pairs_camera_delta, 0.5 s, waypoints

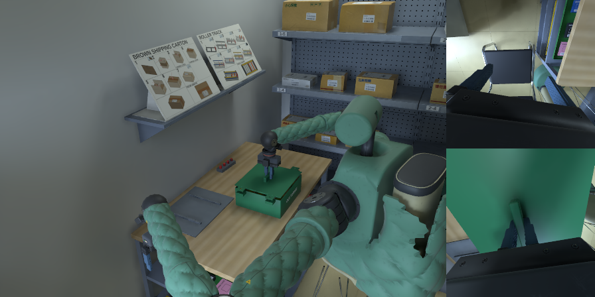R 238 142 1866, 6 89 45, 85 20 -50, 15. L -207 378 1252, 6 90 44, 69 -35 63, 110. Base. Camera 1103, -5 -90 -44

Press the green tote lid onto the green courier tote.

R: position x=+2 y=+11 z=+6 rotation rx=+0.0 ry=-0.2 rz=-0.1 grip=-9 | L: position x=+0 y=+0 z=+0 rotation rx=+0.0 ry=+0.0 rz=+0.1 | base forward=+0 left=+0 turn_left=+0.0
